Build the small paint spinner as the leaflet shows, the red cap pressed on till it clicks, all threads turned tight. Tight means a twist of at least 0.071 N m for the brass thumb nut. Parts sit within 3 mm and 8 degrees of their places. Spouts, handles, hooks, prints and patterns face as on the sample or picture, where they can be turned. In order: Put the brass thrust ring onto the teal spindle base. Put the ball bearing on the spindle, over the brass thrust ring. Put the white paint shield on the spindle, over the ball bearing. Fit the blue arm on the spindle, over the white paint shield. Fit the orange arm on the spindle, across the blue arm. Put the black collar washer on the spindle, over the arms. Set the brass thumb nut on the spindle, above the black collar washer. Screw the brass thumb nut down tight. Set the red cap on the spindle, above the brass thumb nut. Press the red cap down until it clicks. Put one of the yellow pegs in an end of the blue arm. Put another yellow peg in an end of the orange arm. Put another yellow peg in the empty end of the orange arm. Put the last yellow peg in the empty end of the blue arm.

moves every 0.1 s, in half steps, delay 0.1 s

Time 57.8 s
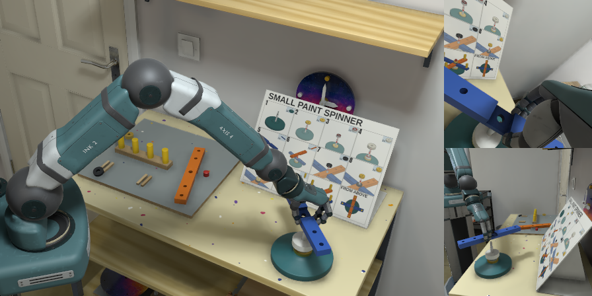C535 R560748523501600509599498510030t514522624i521566625m504569625e467637498

hold
hold
Rt505533488
hold
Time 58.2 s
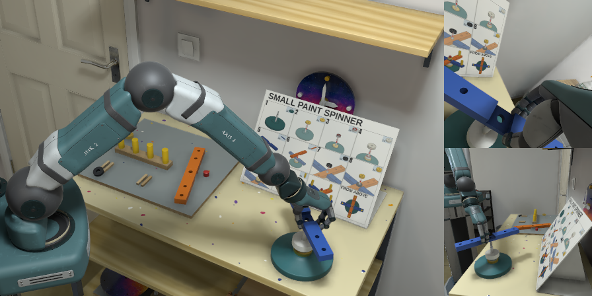C535 R561748522501600508599498510030t514522624i521566625m504569625e468638497

R499498502
hold
R501498503
R501498503
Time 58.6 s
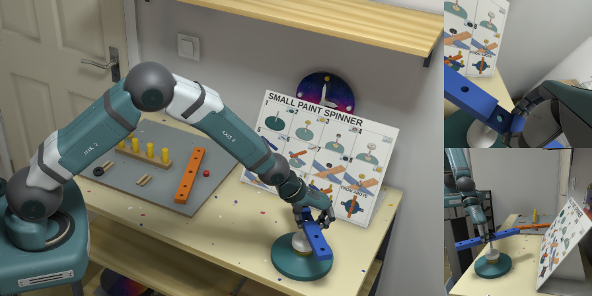C535 R561748522501600508599498510030t515523624i521567625m504569625e468638497

hold
hold
R499498502498498499500
R501498503497494498500
R501500503496492500500
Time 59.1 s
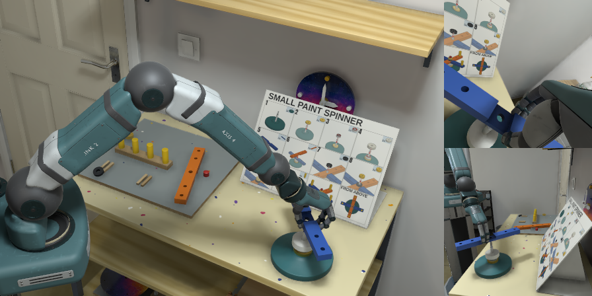C535 R561748522501600507599498511030t515523624i521567625m504569625e468638498

R501500503494492501500
R501498503494492501500
R501498503496492500500
R501500503
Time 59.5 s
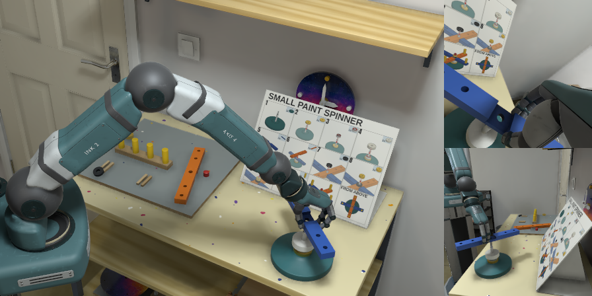C535 R562748522501600503599499517030t515523624i521567625m504569625e468638498

R499504502
R500514500
R500526500
R500532500
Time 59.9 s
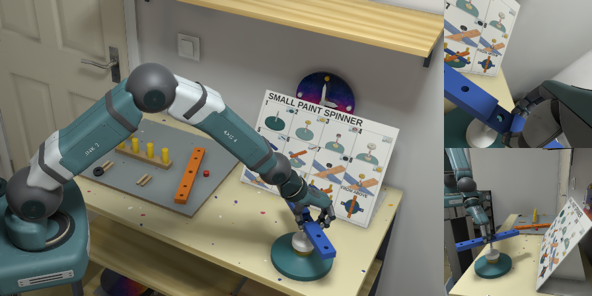C535 R562751522501600502598499518030t515523624i521567625m504569625e469640498

R499530502
R500520500
R500508500
hold
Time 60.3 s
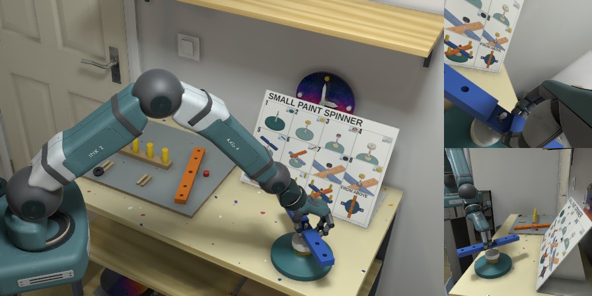C535 R562756522501600502598498518030t515523624i521567625m504569625e471642499

R496500502
hold
R500498504
R502498501
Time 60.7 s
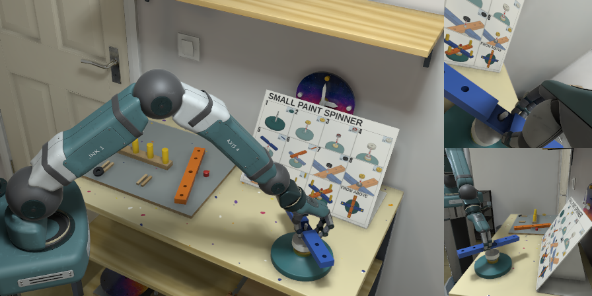C535 R561756522501600503598498518030t515523624i521567625m504569625e471642499

R503500499
R501500498
R498500499
R498504499
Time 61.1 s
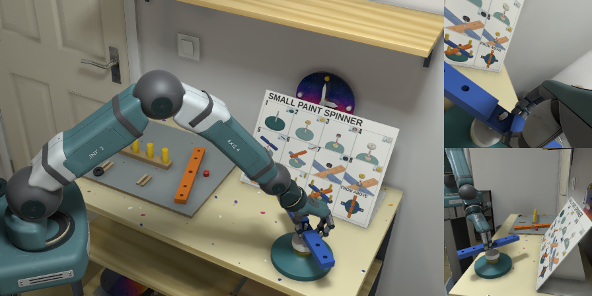C535 R562756522501600502598498518030t515523624i521567625m504569625e472643499

R499506502
R499504502
hold
Rt502533489i500480493m501487495
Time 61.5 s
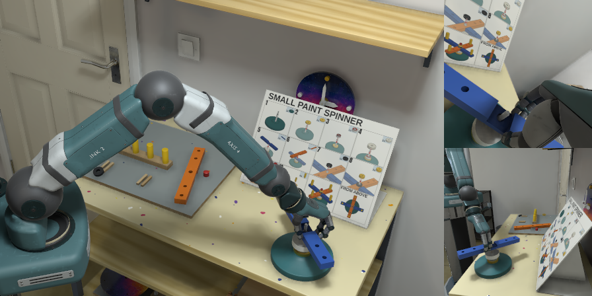C535 R562758522501600502598498518030t515523624i521567625m504569625e472643499

hold
hold
R500500500503502499500
R498504499504506500500
